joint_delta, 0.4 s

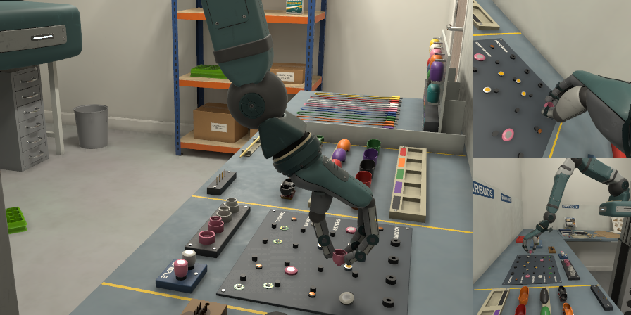R joints -25 62 102 -22 0, 566 250 862, 1 0 -100, 91 42 1, 11, tips 16 34 124, 21 58 125, 4 60 125. Torso joints 792. Camera 861 -394 1227, -56 77 -32, 81 59 1

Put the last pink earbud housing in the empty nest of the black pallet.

R455463663376501489t500511497i500494498m500495498
